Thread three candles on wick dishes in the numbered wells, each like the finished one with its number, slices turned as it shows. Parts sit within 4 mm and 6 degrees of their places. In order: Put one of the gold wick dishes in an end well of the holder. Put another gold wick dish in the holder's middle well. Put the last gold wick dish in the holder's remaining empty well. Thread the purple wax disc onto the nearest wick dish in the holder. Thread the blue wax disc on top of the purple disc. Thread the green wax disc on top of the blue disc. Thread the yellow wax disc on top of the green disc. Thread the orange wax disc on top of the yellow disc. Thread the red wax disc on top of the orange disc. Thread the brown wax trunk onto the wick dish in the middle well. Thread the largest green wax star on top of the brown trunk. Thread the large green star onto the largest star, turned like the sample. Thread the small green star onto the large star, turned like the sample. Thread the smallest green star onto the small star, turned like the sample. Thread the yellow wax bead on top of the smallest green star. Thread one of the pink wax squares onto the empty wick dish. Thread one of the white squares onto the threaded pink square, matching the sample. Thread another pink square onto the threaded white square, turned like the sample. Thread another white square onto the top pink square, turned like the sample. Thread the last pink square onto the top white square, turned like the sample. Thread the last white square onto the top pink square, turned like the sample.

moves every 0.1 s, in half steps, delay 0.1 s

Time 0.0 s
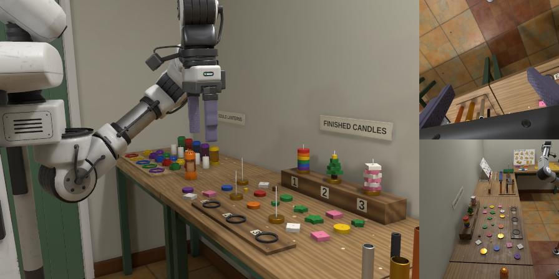C509 R496528436500600500473500596110e478505517

hold
B501502500
B504508501
B508515503
B513522505
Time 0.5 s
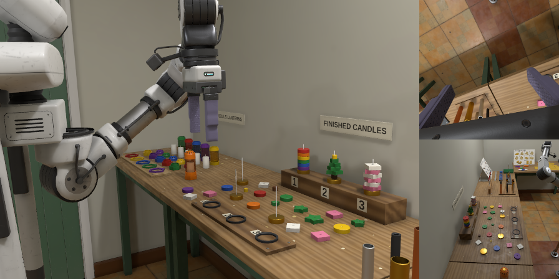C509 R497528438500600500473500596110e479505518

B516529506
B519534506
B520537507
B521539507
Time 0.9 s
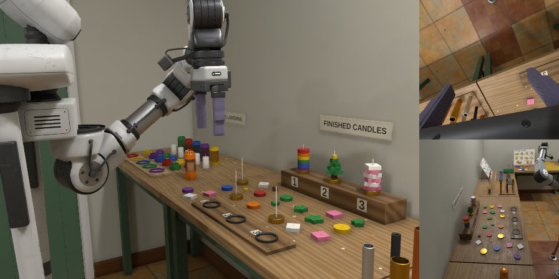C509 R501528458500600500471500596110e481505539

B522539508
B521538507
B520535507
B517531506
